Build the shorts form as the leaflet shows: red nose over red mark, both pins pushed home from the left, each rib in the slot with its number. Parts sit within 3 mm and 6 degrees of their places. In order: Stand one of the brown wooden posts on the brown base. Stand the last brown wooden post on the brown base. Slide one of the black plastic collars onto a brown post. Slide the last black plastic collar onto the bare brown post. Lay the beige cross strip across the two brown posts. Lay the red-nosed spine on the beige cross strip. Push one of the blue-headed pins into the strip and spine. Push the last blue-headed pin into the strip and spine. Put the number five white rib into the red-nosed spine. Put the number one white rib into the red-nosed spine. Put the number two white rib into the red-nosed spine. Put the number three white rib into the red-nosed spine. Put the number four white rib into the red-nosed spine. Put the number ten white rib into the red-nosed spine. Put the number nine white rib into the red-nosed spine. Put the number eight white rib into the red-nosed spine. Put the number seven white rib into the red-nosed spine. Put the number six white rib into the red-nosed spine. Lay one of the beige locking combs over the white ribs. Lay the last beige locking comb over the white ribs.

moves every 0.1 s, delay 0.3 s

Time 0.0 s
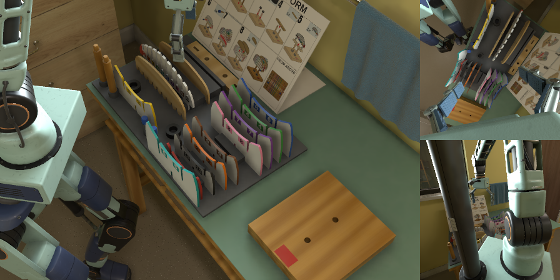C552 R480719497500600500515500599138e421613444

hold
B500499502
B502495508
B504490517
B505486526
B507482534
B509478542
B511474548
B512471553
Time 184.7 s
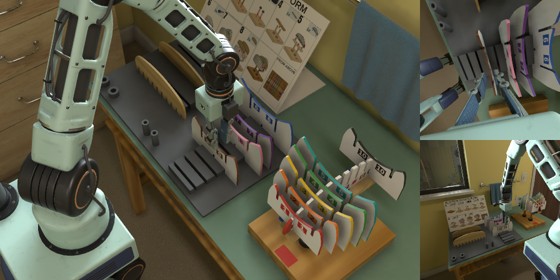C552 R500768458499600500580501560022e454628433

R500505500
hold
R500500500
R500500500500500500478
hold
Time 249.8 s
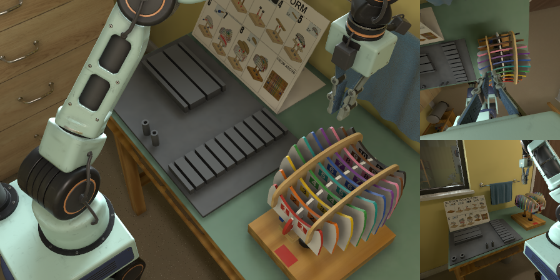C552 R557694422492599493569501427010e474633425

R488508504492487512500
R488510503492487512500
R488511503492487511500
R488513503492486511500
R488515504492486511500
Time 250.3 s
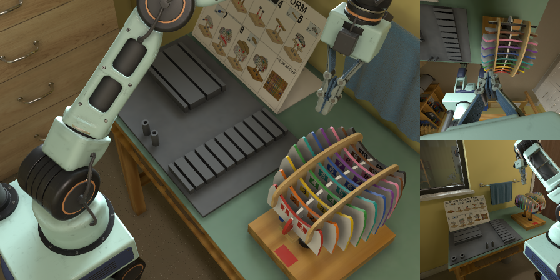C552 R550695424476594474584507446000e480640429

R488515503492487511500
R488515503492487511500
R489516503492487511500
R489517504492487511500
R488517503492487511500
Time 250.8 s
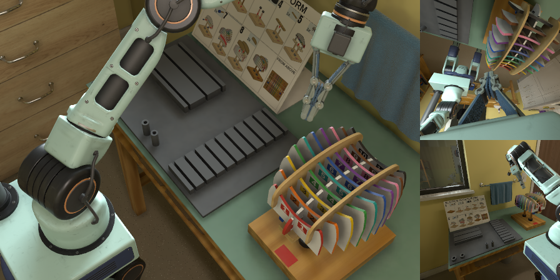C552 R544702425468582454593518467000e481647436

R488516503492487511500e492516518
R489516503492487511500
R489516504492487511500
R489516504492486511500
R489516504492486511500
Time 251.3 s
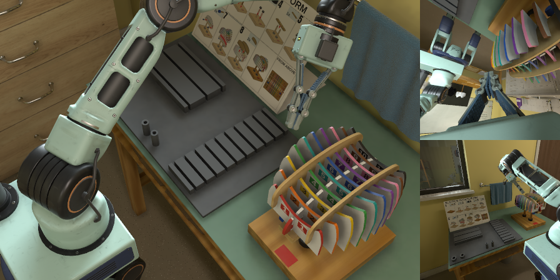C552 R538712427466567434593534487000e479655445

R489516504492487511500
R489517503492487511500
R490516503493487510500
R489516504493487510500
R489516504492487511500
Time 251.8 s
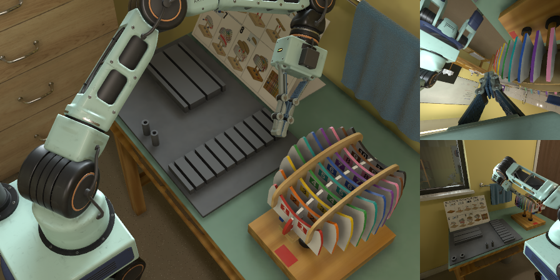C552 R531720429473549417585552503000e473662454

R489517504492486511500
R490517504492486511500
R489516504492487511500
R489516504493487510500
R489516504493487510500
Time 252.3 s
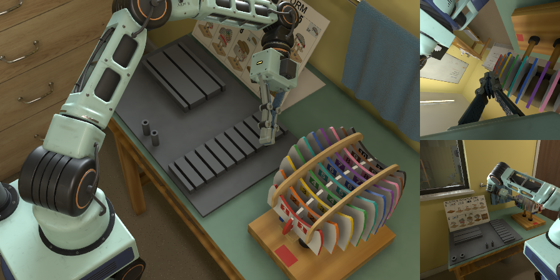C552 R526730431489531406571569514000e464668461

R489516504492487511500
R491516504492487511500
R490517503492487511500
R490517503493487511500
R492517502493486511500
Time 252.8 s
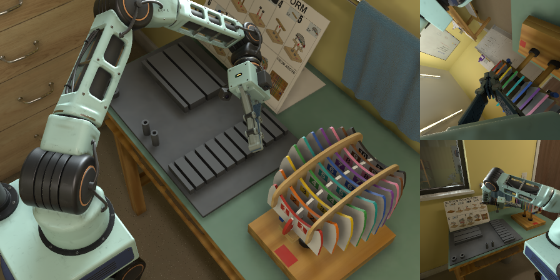C552 R520739432508516402551584518000e454674466

R493517500492486511500
R494516498492487510500
R494516497493487511500
R496517495493487511500
R499517491492487511500
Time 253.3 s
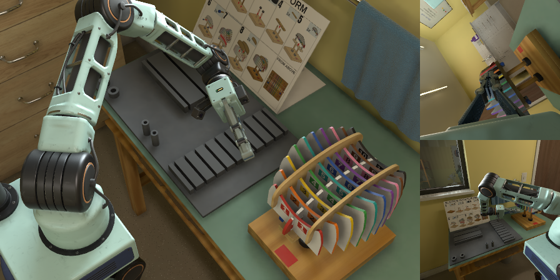C552 R515748433531505405528595514000e443678470

R503516486493488510500
R508515481494489509500
R513511475495491507500
R519508469496493506500
R522504467498496504500
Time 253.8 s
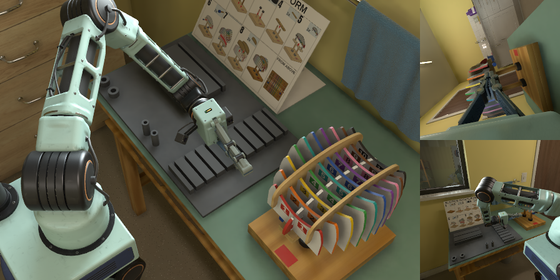C552 R515757428552500415507600505000e435682471

R523502468
R519501474
R513500482
R507499490
hold
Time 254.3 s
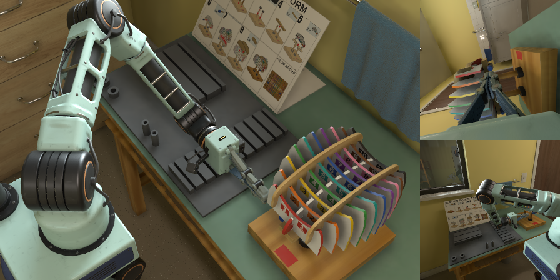C552 R526760411560500420500600499000e438685472

hold
hold
R502500496
R504501492
R506501490
R506501491
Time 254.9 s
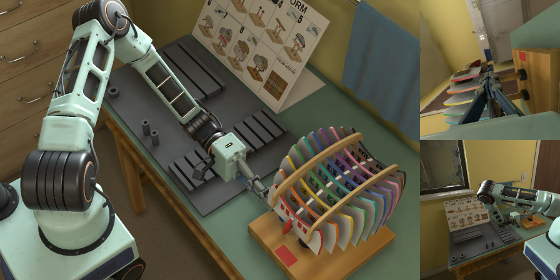C552 R529760408560500420500600500000e440686472

R504500494
R503500496
hold
R501500498
hold
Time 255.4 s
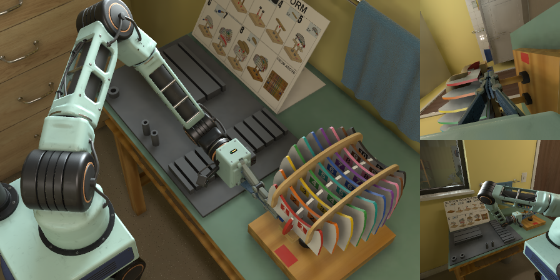C552 R531760403560500420500600500000e442687472

hold
R500500501
R499500501
R498500502
R498500503
R496500506
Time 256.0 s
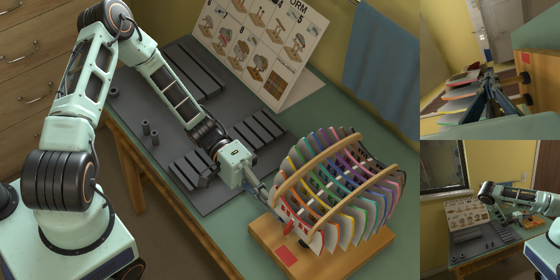C552 R532760403560500420500600500000e442688472

R494500509
R493500509
R495500508
hold
R499500501
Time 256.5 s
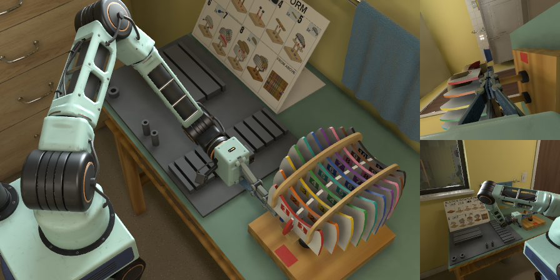C552 R530760405560500420500600500000e441687472

hold
hold
R498500504
R494500509
R489500516
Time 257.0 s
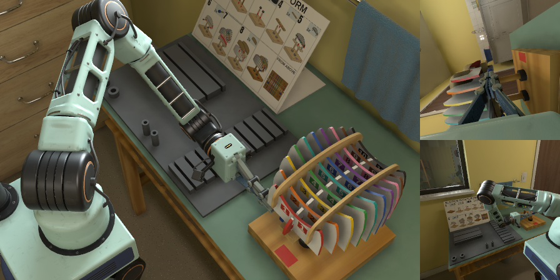C552 R528760407560500420500600500000e440686472

R484499522500500500540
R480493528500500500540
R477486532500500500540
R477478530500500500540
R480472527500500500540
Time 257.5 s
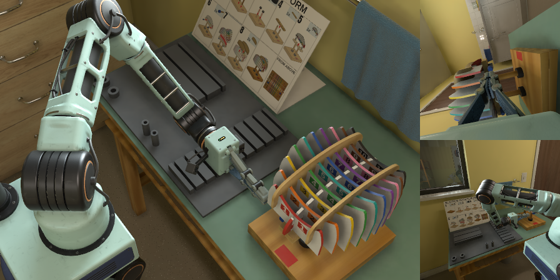C552 R524760414560500420500600500000e436685472

R485472521500501499540
R490476515499501499540
R494483510499500500540
R496489506500500500540
R498495503500500499540
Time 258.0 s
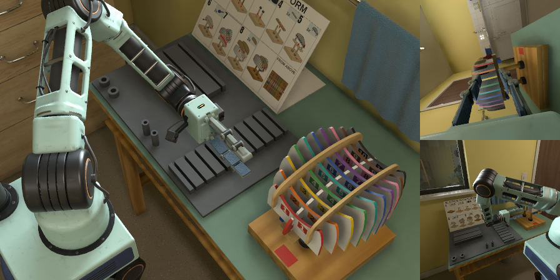C552 R512748429560501420500600501057e428672469

R499498501499500499538
R500500500
hold
R501500500500500500460
R502501501501500499460
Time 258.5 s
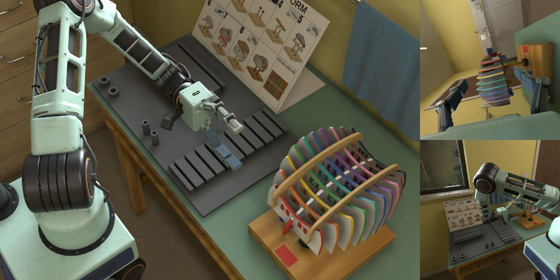C552 R510742432560500420500600500128e426668467

R503502502503500497460
R506503504505500494460
R509504507506500492460
R513505509507500489460
R515506510509500487460
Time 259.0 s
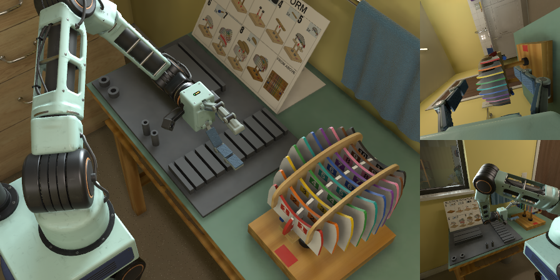C552 R511743432560500420502600502115e426669468

R515507511510500486460
R516506511511500486460
R517506512511499486460
R516507511510499486472
R515508512510499485500
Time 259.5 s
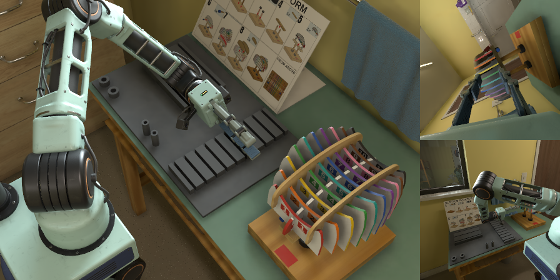C552 R518746437559500420523596517042e428677470

R516507512511499485500
R516506511511500486500
R516506511510500486500
R517507511510499486500
R517507510511499486500
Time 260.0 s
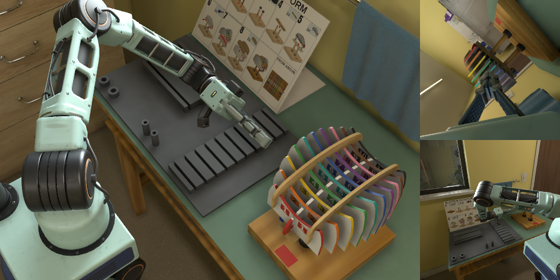C552 R526750444560500420548581535000e431686472

R517507509511499486500
R518507508510499486500
R520507507510499486500
R521507505511500485500
R522507504511500485500
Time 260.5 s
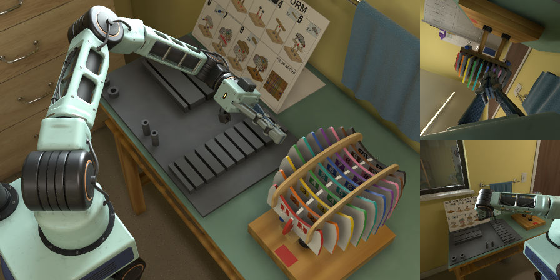C552 R535754449559500419566556549000e436696473

R524507501510499486500
R527507496510499486500
R530507492510499486500
R532507485509499488500
R531504479507499491500
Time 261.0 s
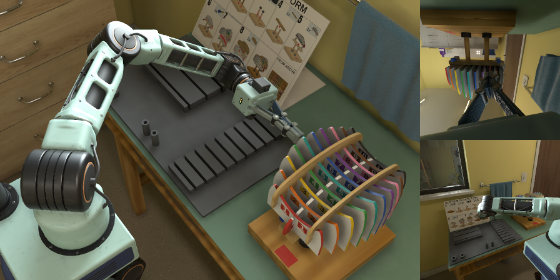C552 R547758452559500419578526557000e445706472

R528502475504499494500
R523501476502499497500
R515501481
R509500488
R504500494
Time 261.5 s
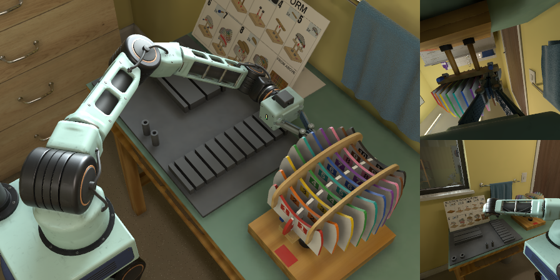C552 R563760443559500419581501559000e455712469

hold
hold
R500500501
hold
R502500497
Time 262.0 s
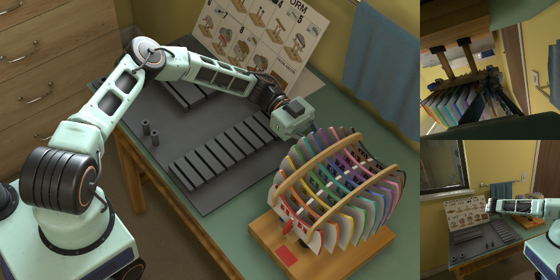C552 R568761437559500420580500559000e457712468

R504500494
R506500492
R506501492
R505501494
R503500496
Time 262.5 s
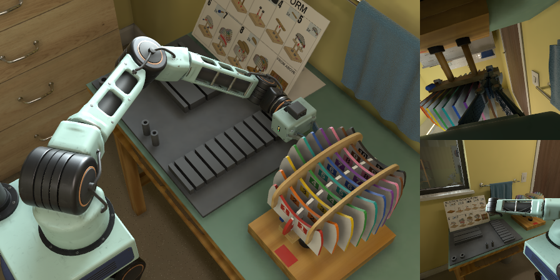C552 R570761436560500420580500560000e458712468

R502500498
R501500498
R501500498
hold
R501500499
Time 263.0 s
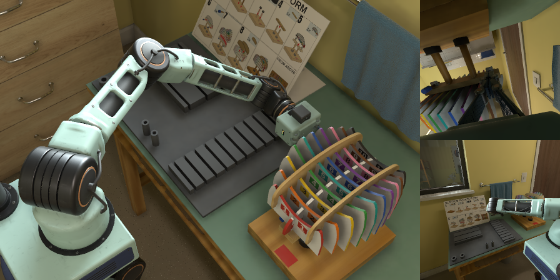C552 R572761433560500420580500560000e459713468

hold
R500500500
R499500501
R498500502
R498500503
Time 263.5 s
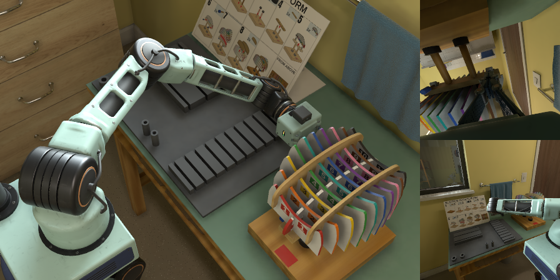C552 R572761433560500420580500560000e460713467

R496500506
R494500509
R493500509
R494500508
hold
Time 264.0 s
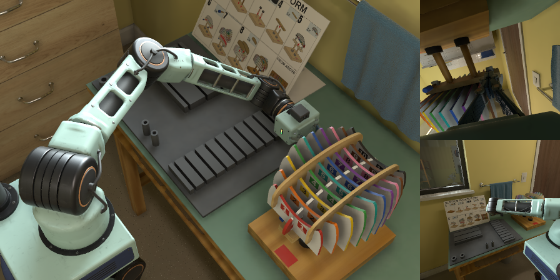C552 R570761435560500420580500560000e459713468

R499500502
R500500500
hold
R500500500
R498500503
R494500508
R489499516
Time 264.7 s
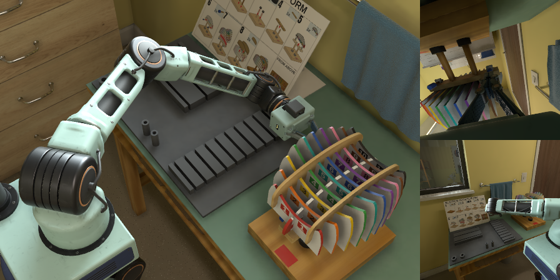C552 R568761437560500420580500560000e457712468

R484498522500500500540
R480493529500500500540
R476487533500500500540
R477478531500501500540
R480472527500501500540
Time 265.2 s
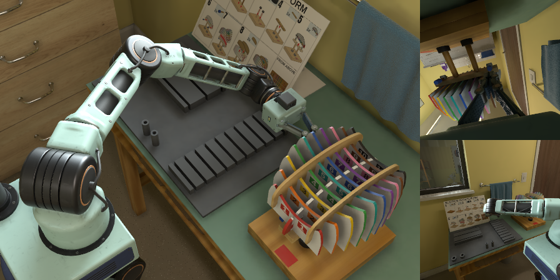C552 R563760445560500420580500560005e455712469

R485472521500500500540
R489476515500500500540
R493482509500501500540
R496488506500500499540
R498495503500500499540
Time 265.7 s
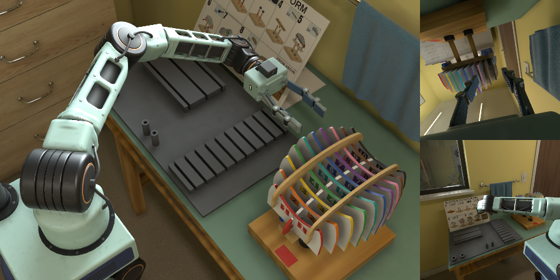C552 R552747460560501420580501560073e447705471

R499498501500500500529
hold
hold
R500495499
R501488498501500501500
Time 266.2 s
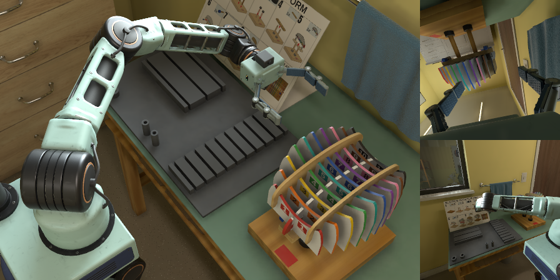C552 R550743462560501420580500560138e445701472

R504481495504500503500
R507478490507500505500
R509478483511500508500
R511479479514500510500
R513478477515500510500
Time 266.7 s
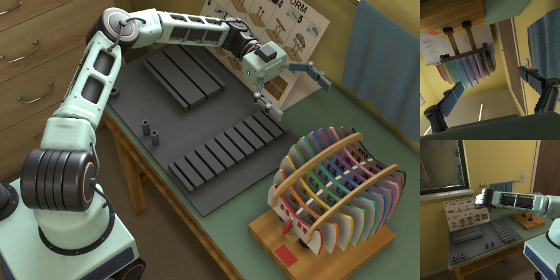C552 R551737460560506420580500560138e444696472

R514478477515500511500
R513477477515500512500e515442474
R513477477515501511500
R513477477516501511500
R513478478516500511500
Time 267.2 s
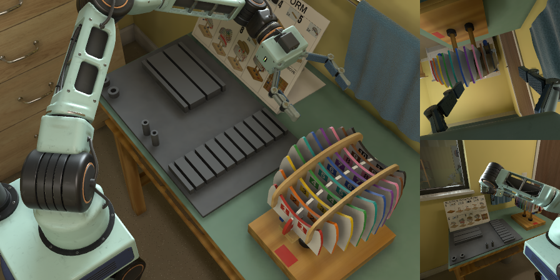C552 R558725449556537426580501560138e446668466

R513477477515500511500
R513478477515500511500
R513478478515500511500
R513478478515500511500
R513477477516501511500
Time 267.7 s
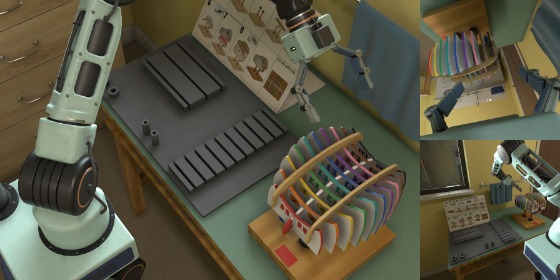C552 R565712437544567441580501560138e456642448

R513478478516500511500
R513478478515500511500
R513480478515500511500
R513484478515500511500
R513489478515500511500
